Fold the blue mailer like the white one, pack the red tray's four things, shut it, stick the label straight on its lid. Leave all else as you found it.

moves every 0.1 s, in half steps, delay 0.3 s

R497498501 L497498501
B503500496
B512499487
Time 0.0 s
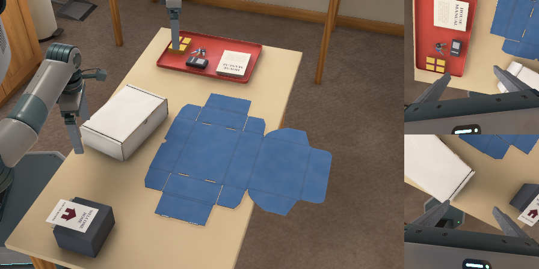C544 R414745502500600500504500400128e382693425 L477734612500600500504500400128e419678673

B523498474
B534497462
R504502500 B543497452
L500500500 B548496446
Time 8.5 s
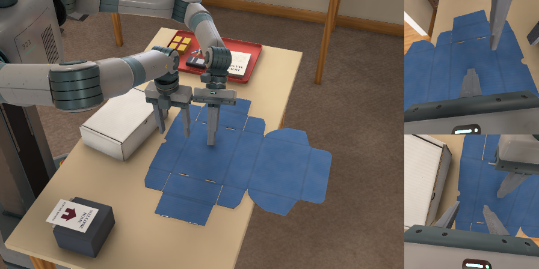C544 R479760518507600498595493470070e433660453 L507774519492577436404511526000e484722643

R518526489 L539504487
R518524489e509518504 L542504486
R520524489 L541504488
R520524489 L541504488
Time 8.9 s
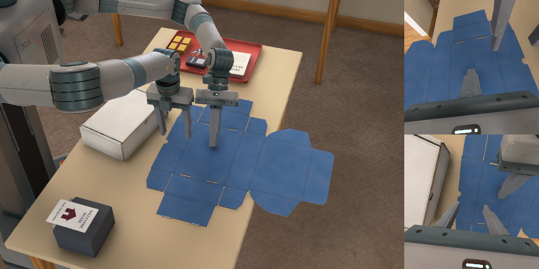C544 R480762518507600498595493470070e434661453 L509774518491576436404511526000e484722641

R518524490 L539504487
R512518492 L528504491
hold
L507504499
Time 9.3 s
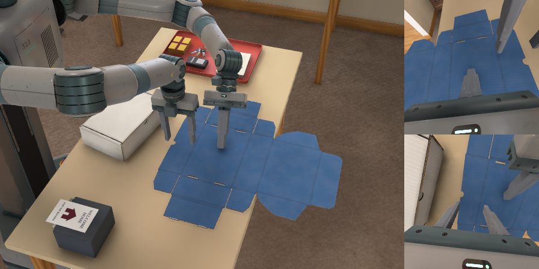C544 R483766516507600498595493470070e435664453 L515774516491576436404511526000e485723636

hold
hold
hold
R497518501500504500500 L498508499
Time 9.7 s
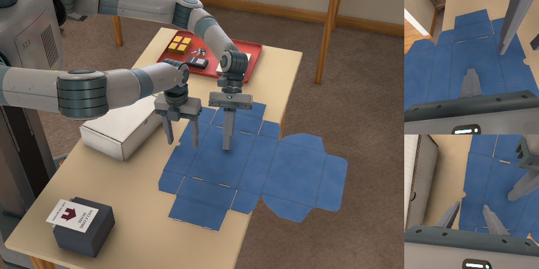C544 R485768515507600498595493470070e436666453 L519774515491576436404511526000e485723634

R495538502500506500500 L497512501
R495546502
R496542500
R498526499
hold
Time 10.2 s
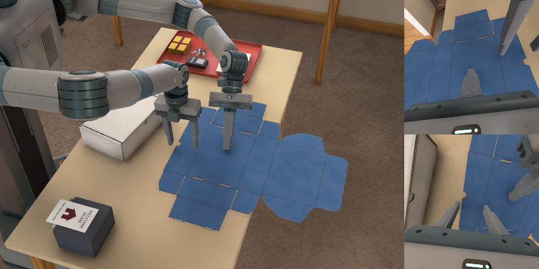C544 R485770515507600498595493469070e436667453 L519774515492576436404511526000e485723634

hold
hold
hold
hold
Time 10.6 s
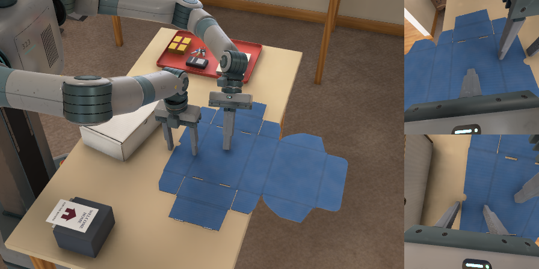C544 R484776516507600498594493467070e438671454 L519774515492576435404512526000e485723634

hold
R500500500
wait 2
R511502496 L497526501
R519504493 L497536501
R528504491e508510510 L497538501
R532504488e507506510
Re504502506
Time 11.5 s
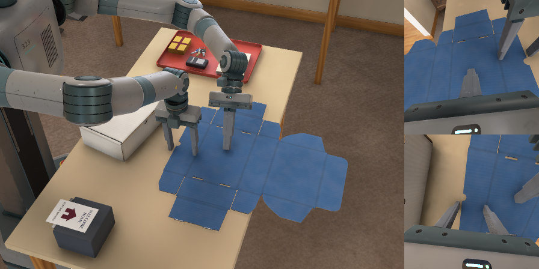C544 R485776516506600498594493468070e438671454 L519774515492576435404512526000e485723634

R524502491
R521496492
R519490493
R518482495498502495507
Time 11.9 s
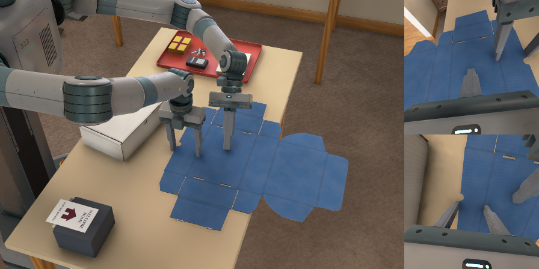C544 R487776515504600498595495468073e438672455 L519774515493575434404513525000e485724634

R518474495
R518468495
R520466494
R523466493
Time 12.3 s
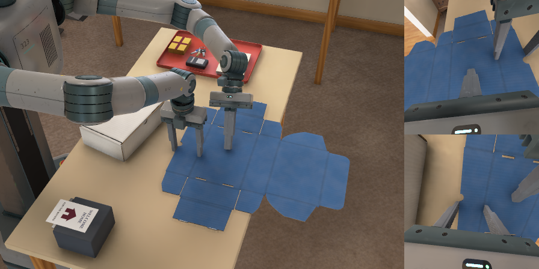C544 R488775514504600498595495468073e438672455 L520774515493575434404513525000e485724634

R523468493
R520476494
L487538499
R515492496
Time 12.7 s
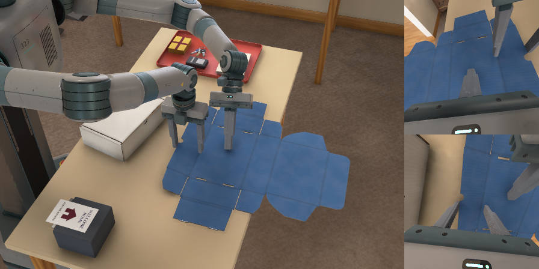C544 R489771514504600497595496468073e438670455 L520774515494575434404514525000e485724634

hold
hold
hold
R515494496496500480500
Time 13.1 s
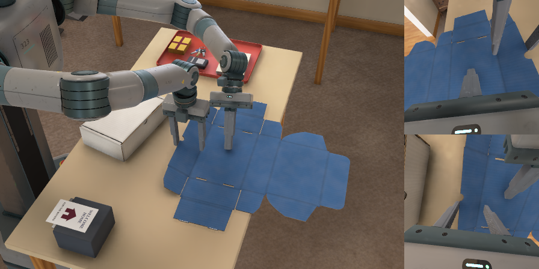C544 R490768514504600497595495468073e437669455 L520774515494575434404514525000e485724634

R518490495491500467500
R519486493488498455500e486450507
R519484493485498451500
R521482492484498449500
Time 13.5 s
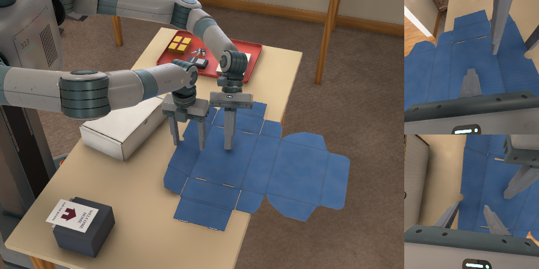C544 R490768514507600497595492468074e437668455 L520774515494575434404514525000e485724634

R526478492484498449500
R522470495488498459500
R534460489491498472500
R554464483498500490500
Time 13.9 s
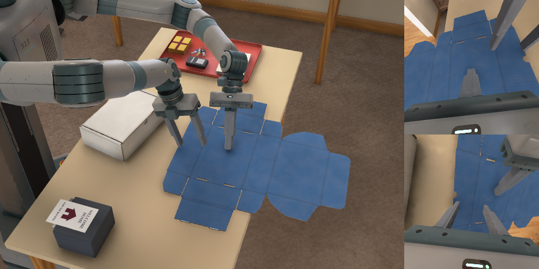C544 R493766513532594489590466471070e435660456 L520774515494575434404514525000e485724634

R568478476504500511500
R574494472508500526500 L489534499
R573510474512500536500 L491528500
R568526476514500542500 L494524499
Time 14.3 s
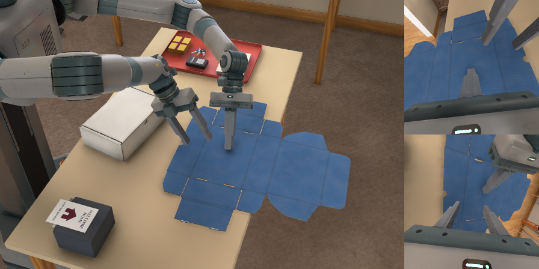C544 R498760511545588485584453474070e434657457 L520774515494575434404514525000e485724635

R558530478519500540500 L496520500
R536500470536498523500e495560454 L496518500
R514462456553498504500e448542393
R512446431561510486500
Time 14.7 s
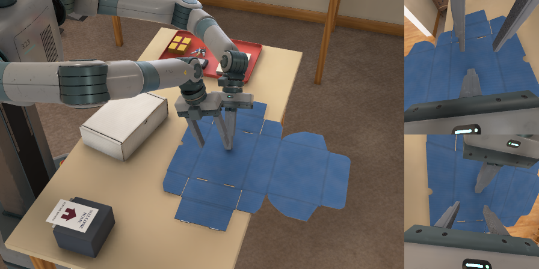C544 R510762507526596490591472471070e437662458 L520774515493575435404513525000e485724634

R524450410561524477500
R544472395557540476500
R562486383552550478500e428568403
R569494378551556479500e440568424
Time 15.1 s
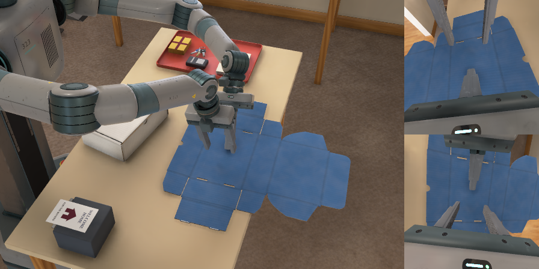C544 R514758500523596516592484464070e432670446 L520774515492576435404512526000e485723634

R572498377549560479500 Le502500492
R570502380549562480500
R568506390549562485494
R561512414550560492500
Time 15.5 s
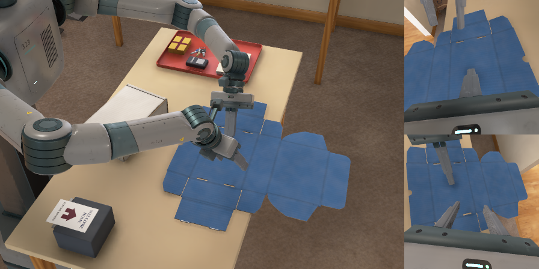C544 R523755482540585534577489437070e420680428 L520774515492576435404512526000e485723634

R555522437550560501500
R549528461554558507500
R545532474554558512500
R542534480556556512500
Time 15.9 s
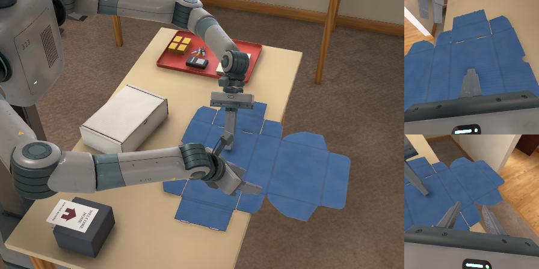C544 R534756466558572539551505414064e414690421 L520774515492576435404512526000e485722634

R541536483555556514500e517540516
R541536483555556514500e524538520
R541534482555556514500e523532522
R540536481555556514500e527532523
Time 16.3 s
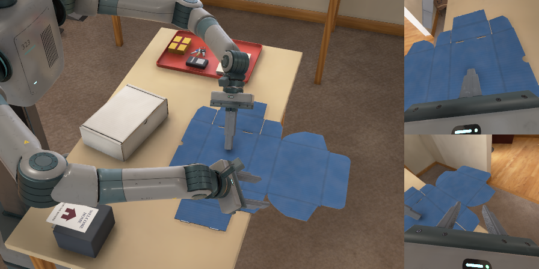C544 R541762461566564539521534409064e414698422 L520774515492576435404512526000e485722634

R539534483553554513500
R527524488540540509500
R514514493522522505500
hold
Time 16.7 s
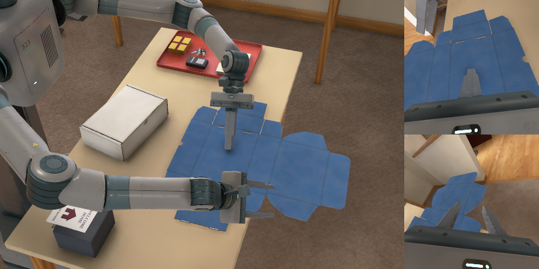C544 R548767458573558537491561422064e417703424 L520774515492576435404512526000e485722634

R502500501
hold
hold
hold
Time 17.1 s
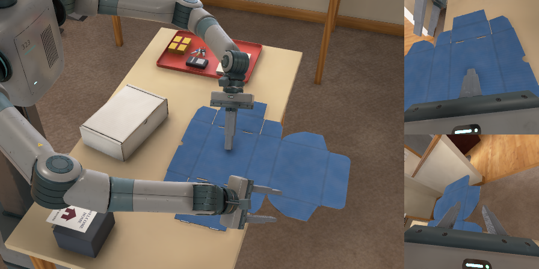C544 R551770457576556534479571433064e419705426 L520774515492576435404512526000e485722634

hold
hold
R499498502
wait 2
R486488507483484494500
R474478513467468491506
R465468515453454487500
R461466517447448487500
R459466517445446486500
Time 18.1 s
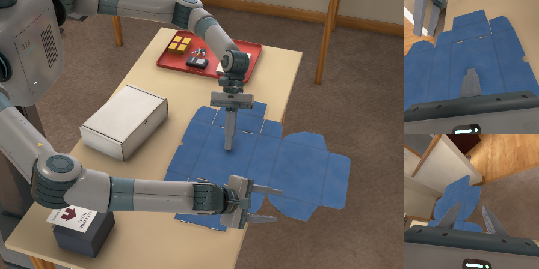C544 R550770457575556535480570431064e419705426 L520774515492576435404512526000e485722634

R460464519445444486500e487472490
R460464519447444487500e493472492
R459464518447444487500e493466492
R458466520447446487500
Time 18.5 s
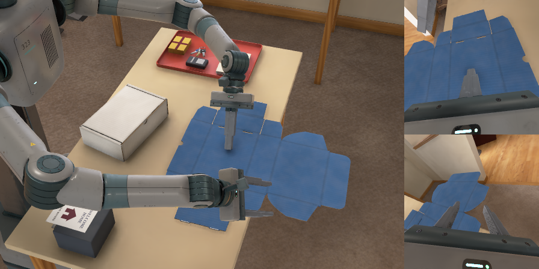C544 R545765460570560538505549413070e416701423 L520774515492576435404512526000e485722634

R453468525446446488500
R443476542448448494500
R431486559449448501500
R418496579450450508500e510430516
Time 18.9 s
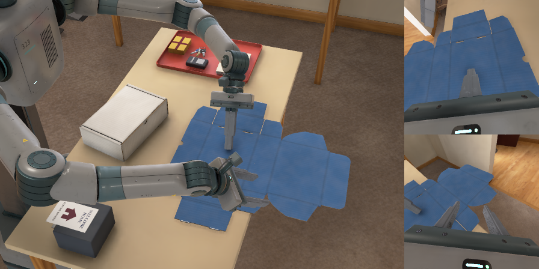C544 R538759462563567539536520409070e414696421 L520774515492576435404512526000e485722634

R408504590448452513500
R401508598449454516500
R397510600448456518500e532420545
R397510600450456519500e541420558
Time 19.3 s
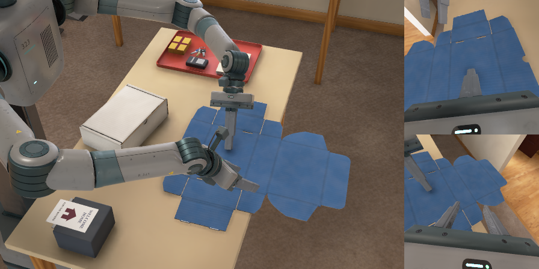C544 R529756471554576536561494421070e413687421 L520774515492576435404512526000e485722634

R396510602450456519500e549422571
R399512601450458517500e555428582
R402518598453464516500e558436590
R410530591458476510500
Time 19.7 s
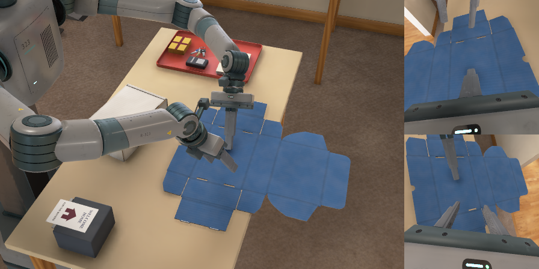C544 R513758486540589524579480442070e417673427 L520774515492576435404512526000e485722634

R418540583464486506500
R425550578469496501500
R435552571473500496500
R453552551480502491500
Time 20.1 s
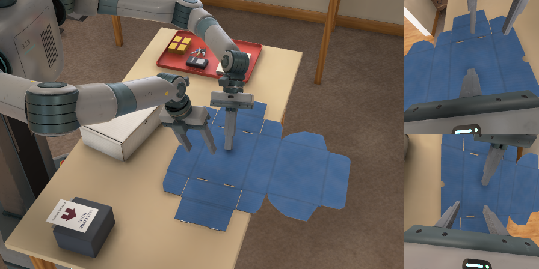C544 R497760502529595507590475465070e425662440 L520774515492576435404512526000e485722634

R476546529487500485500
R501528507493500486500e520512529
R518512495495500487500
R523492493494500480500
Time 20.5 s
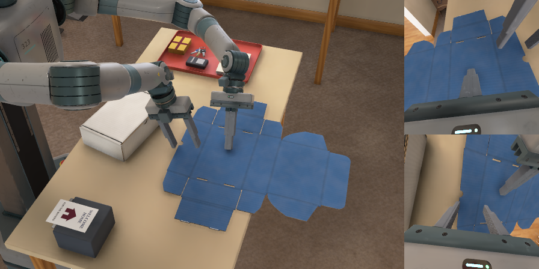C544 R487768514530595491590468471070e434660454 L520774515492576435404512526000e485722634

R523474493491500472500
R523458493491500472500
R534448489494500480500
R551444484498500490500
